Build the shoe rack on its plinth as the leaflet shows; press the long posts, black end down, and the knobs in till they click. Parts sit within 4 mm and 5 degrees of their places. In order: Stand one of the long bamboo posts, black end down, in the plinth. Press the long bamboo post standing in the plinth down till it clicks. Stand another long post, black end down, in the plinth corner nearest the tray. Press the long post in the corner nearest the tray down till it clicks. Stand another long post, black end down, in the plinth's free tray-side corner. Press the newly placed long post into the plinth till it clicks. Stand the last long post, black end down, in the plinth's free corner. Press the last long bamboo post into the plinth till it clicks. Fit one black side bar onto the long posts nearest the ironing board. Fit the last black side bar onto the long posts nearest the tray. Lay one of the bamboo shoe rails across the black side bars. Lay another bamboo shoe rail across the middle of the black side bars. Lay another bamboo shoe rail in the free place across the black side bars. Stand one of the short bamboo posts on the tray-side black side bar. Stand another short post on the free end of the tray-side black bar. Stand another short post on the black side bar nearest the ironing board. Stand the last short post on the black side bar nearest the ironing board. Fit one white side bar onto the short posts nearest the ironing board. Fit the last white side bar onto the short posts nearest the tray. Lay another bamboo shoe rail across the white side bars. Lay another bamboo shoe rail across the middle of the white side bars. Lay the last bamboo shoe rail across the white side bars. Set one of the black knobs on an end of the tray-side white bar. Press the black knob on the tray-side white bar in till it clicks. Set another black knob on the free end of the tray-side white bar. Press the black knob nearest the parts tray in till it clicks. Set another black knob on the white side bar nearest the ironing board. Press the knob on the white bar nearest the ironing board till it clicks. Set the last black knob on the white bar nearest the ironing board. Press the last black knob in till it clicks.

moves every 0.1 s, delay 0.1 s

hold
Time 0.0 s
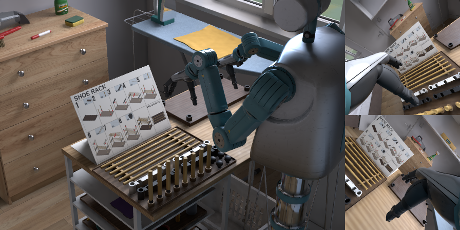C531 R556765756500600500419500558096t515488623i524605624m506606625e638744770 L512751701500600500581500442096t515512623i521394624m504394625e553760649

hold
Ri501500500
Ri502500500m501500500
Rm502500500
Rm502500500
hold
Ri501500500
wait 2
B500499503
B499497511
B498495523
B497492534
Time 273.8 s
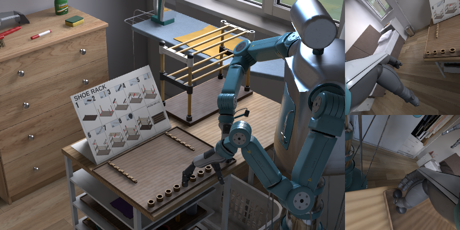C531 R560828714500600500490500401028t515525624i524568626m506569625e584753801 L530778610500600500600500501096t515512623i521394624m504394625e602780593

R499501500t500504500i500494500m500495500e499500499
R500501500t500499500i500498500m500495500e500501500
Rt500499500m500495500
Rt500504499i499496499m500499500
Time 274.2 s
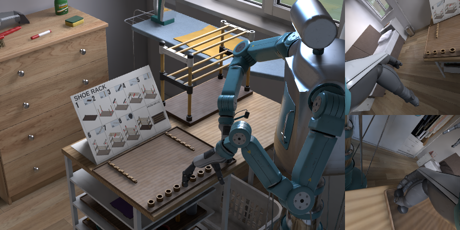C531 R560829714500600500490500401021t515527625i525563626m506564625e583753800 L530778610500600500600500501096t515512623i521394624m504394625e602780593

Rt501511498i499494499m500499499
Rt501513497i499494498m500498498
Ri499494498m500497498
Rt501512497i499493498m500496498
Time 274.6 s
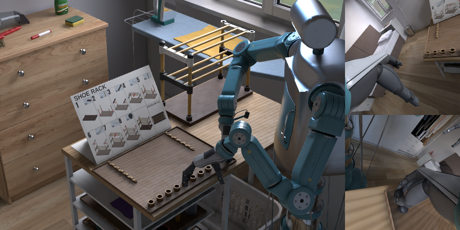C531 R560829714500600500490500401019t515528624i524562626m506563625e583752800 L530778610500600500600500501096t515512623i521394624m504394625e602780593

R500499500
R500493501i498492498m500495499
R500485503500501500500t502512497
R502477509500502500500t502513497
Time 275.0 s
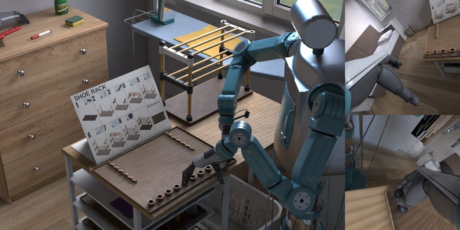C531 R560828715500600500490500401019t515528624i525562626m507563625e584752801 L530778610500600500600500501096t515512623i521394624m504394625e602780593

R503472518500504500500
R504469531500506500500m499495498
R504469541500508500500t502514496i499491497
R505471549500509500500t502515496m500494497
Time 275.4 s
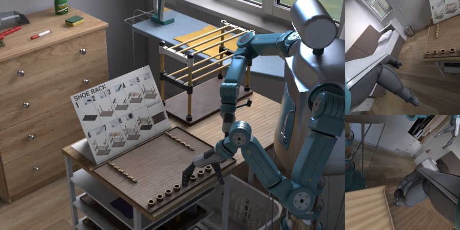C531 R562816723499600500484500401019t515528624i524562626m506563625e590744809 L530778610500600500600500501096t515512623i521394624m504394625e602780593

R505472553500510499500
R505472555500511499500i498491497
R505473555500511500500
R506473555500512500500
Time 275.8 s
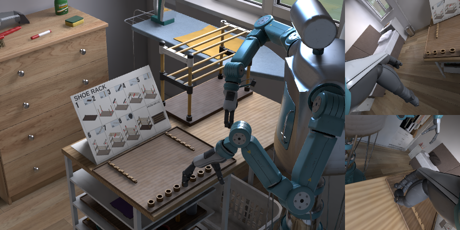C531 R564803745500600500469500405018t515528624i525561626m507562625e610729822 L530778610500600500600500501096t515512623i521394624m504394625e602780593

R508472555500512499500
R511471554501513499500e554474499
R513470552501514500500
R514469551500514500500
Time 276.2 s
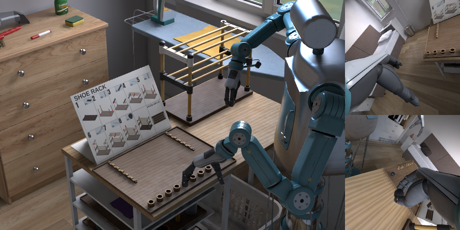C531 R568791769500600500452500412018t515528624i524561626m507562625e634716824 L530778610500600500600500501096t515512623i521394624m504394625e602780593

R515468552500514499500
R515468552500514499500
R515469551500515500500
R515469551500515500500
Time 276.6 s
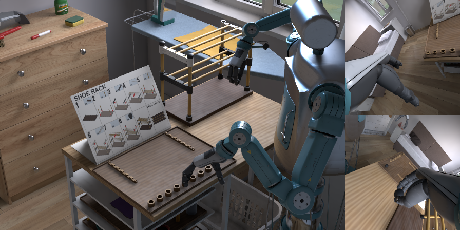C531 R574777792500600500434500425018t515528624i524561626m507562625e656709818 L530778610500600500600500501096t515512623i521394624m504394625e602780593

R516468551500514499500
R516468551500514499500
R515468551501515499500
R515468551501515500500
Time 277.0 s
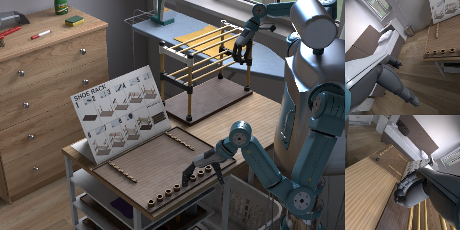C531 R581763814500600500419500441018t515528624i524561626m507562625e667706812 L530778610500600500600500501096t515512623i521394624m504394625e602780593

R515469551500515500500
R516469552500515500500
R515470551501514499500
R514473548501513499500
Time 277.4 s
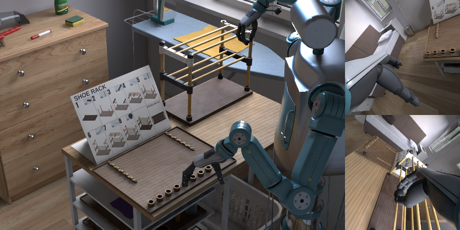C531 R588749836499600500408499461018t515528624i524561626m507562625e669704810 L530778610500600500600500501096t515512623i521394624m504394625e602780593

R513478543500513499500
R511486536500511500500
R508495529501508500500
R505503520501505499500
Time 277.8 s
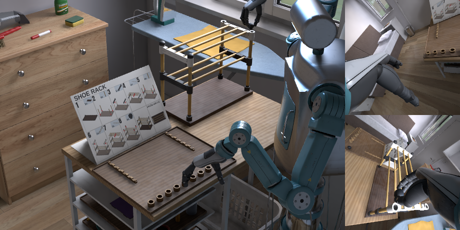C531 R594739855500600499402500478018t515528624i524561626m507562625e665702813 L530778610500600500600500501096t515512623i521394624m504394625e602780593

R503508512501503499500
R502507506501502500500
hold
R500501500
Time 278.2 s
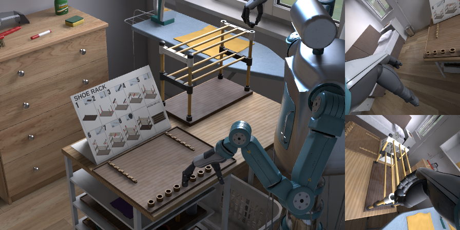C531 R596741861500600500401500484018t515528624i524561626m507562625e663703814 L530778610500600500600500501096t515512623i521394624m504394625e602780593

hold
hold
hold
R500501500t503516496
R500504500
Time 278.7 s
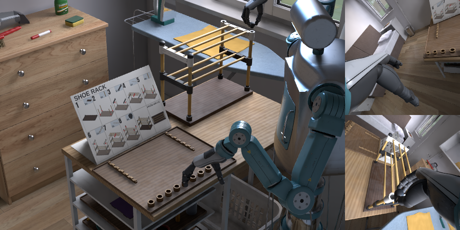C531 R596741861500600500401500484018t515528624i524561626m507562625e663703814 L530778610500600500600500501096t515512623i521394624m504394625e602780593

R500506500
R500506500
R500505500
R500505500
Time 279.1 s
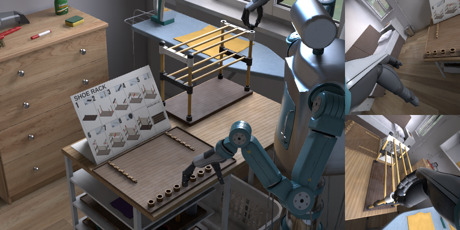C531 R596744861500600500401500484018t516528625i524562626m507562625e663704814 L530778610500600500600500501096t515512623i521394624m504394625e602780593

R501506500
R501506500
R500505500
R500505500
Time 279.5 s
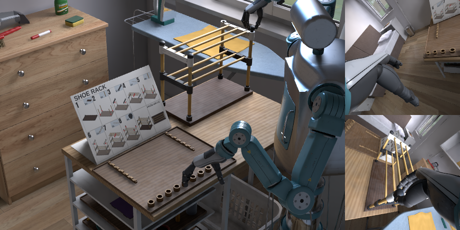C531 R596746861500600500401500484018t516528625i524562626m507562625e664705814 L530778610500600500600500501096t515512623i521394624m504394625e602780593

R500506500
R500505500
hold
hold
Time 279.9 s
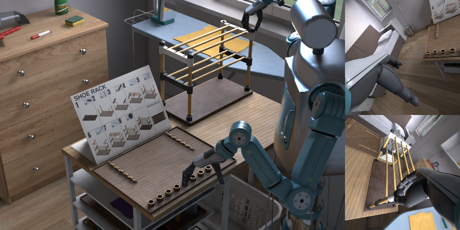C531 R596748861500600500401500484018t516528625i524562626m507562625e664705814 L530778610500600500600500501096t515512623i521394624m504394625e602780593

hold
R500501500t503522493i497487496m499492497
R500503500t503526491i497485495m499490496
R500505500t503527490m499489496
R500507500i497484494
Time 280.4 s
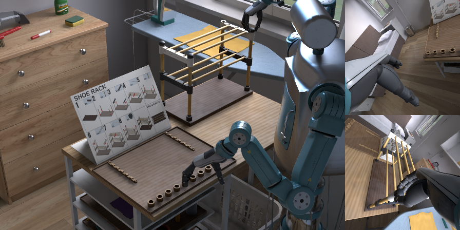C531 R596749861500600500401500484017t516529624i524562626m506562625e664706814 L530778610500600500600500501096t515512623i521394624m504394625e602780593

R500509500
R500511501
R500512501
R500512502
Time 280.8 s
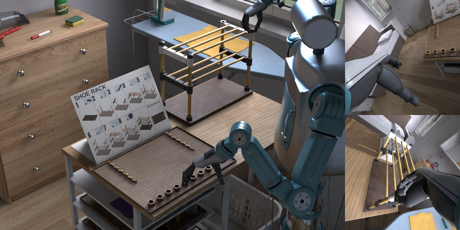C531 R596749861499600501401499484017t515529624i524561626m505562625e665706814 L530778610500600500600500501096t515512623i521394624m504394625e602780593

R500501502500500500500
R500501502499500499500
Rt503526491m500488495
hold
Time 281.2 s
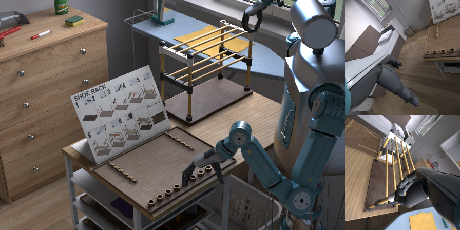C531 R596749861499600500401499484017t515529624i524561626m505562625e664706814 L530778610500600500600500501096t515512623i521394624m504394625e602780593

hold
hold
R500502500500500499500t502519494i498489497m500492497
R500501500501499499500t500506499i499497499m500498499
R500500500t500499500i500501500m500501500
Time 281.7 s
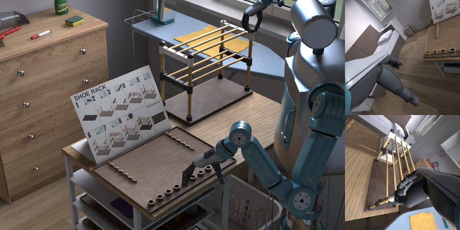C531 R596749861500600500401500484018t515529624i524562626m506562625e664706814 L530778610500600500600500501096t515512623i521394624m504394625e602780593

R500500501t500499500i500501500m500501500
Rt500499500i500502500m500502500
R500500500t500498500i500502500m500502500
Rt500495500i500508500m500507500
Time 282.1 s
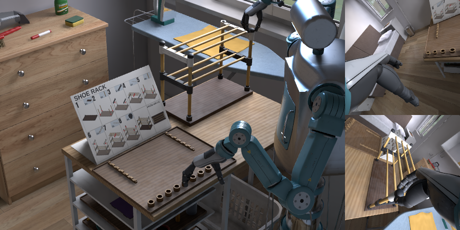C531 R596749861500600501401501483022t515526625i524564626m506564625e664706814 L530778610500600500600500501096t515512623i521394624m504394625e602780593

Rt500494499i500508499m500507500
Rt500498500i500505499m501505500
hold
R500499500
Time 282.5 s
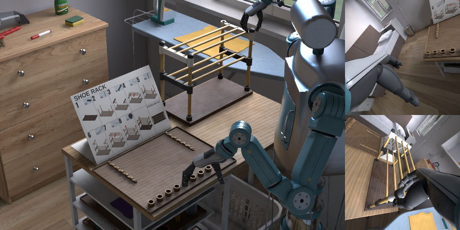C531 R596749861500600501401501483034t515522624i524571625m506571625e664706814 L530778610500600500600500501096t515512623i521394624m504394625e602780593

R500493499
R499487498t500498500i500502500m500502500
R497484492
R494486485m500502500
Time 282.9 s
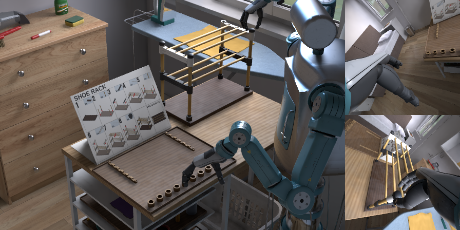C531 R596745860500600501401501483035t515522625i524572625m507572625e664705814 L530778610500600500600500501096t515512623i521394624m504394625e602780593

R489493476
R483502468500499500500
R478514461
R474523456499499500500
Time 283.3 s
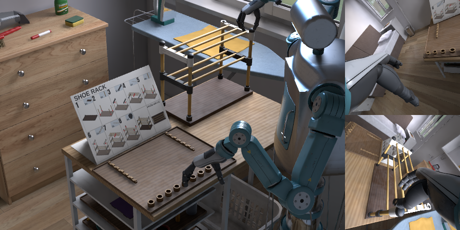C531 R590744849501600501401501483037t515521625i524573625m507573625e667702811 L530778610500600500600500501096t515512623i521394624m504394625e602780593

R472528454e501495498
R472532454
R472534454
R471535455
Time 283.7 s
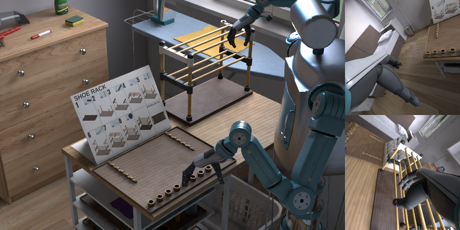C531 R578757829501600501402501482037t515521625i524573625m507573625e667700810 L530778610500600500600500501096t515512623i521394624m504394625e602780593

R471536456500501501500
R471537456500502500500
R472537455
R472537455499501501500e458510517
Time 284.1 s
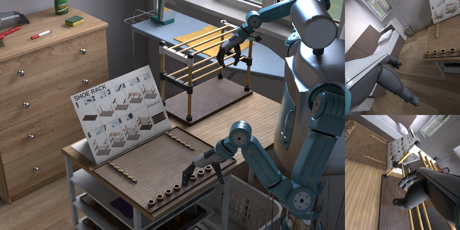C531 R565772810502600501401502484037t515521625i524573625m507573625e657697815 L530778610500600500600500501096t515512623i521394624m504394625e602780593

R472537455499501501500e459530519
R472536455500502501500
R473535454500503501500
R474534452500503501500
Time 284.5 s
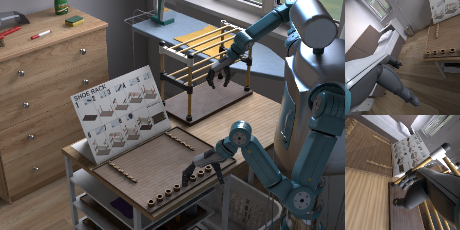C531 R554788790501600500401501486037t515521625i524573625m507573625e638707823 L530778610500600500600500501096t515512623i521394624m504394625e602780593

R478533450501503501500
R482531449501504501500
R488529446500505500500
R493526443500506500500
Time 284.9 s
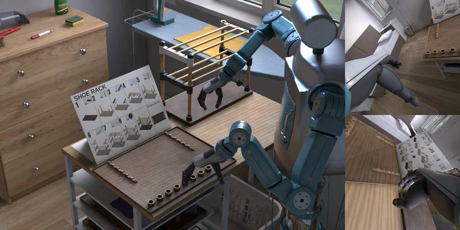C531 R545803767501600500400501491037t515521625i524573625m507573625e616727823 L530778610500600500600500501096t515512623i521394624m504394625e602780593

R500522441500507501500
R505518440500507501500
R512515441500507500500e464544461
R517513445500506500500e470540459
